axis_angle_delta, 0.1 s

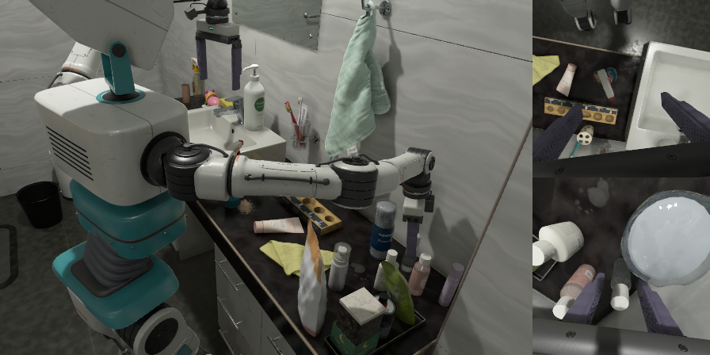R 537 -565 88, 4 -16 -99, 96 27 0, 55. L 435 74 429, 0 0 -100, 0 100 0, 128. Base. Camera -342 -742 778, 67 53 -52, 64 -77 3

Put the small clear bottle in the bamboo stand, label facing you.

right position: 0.1 -0.4 -2.0; rotation: -0.52 -0.84 0.15 0.4
left position: 0.0 0.0 0.0
base: 0.0 0.0 0.0
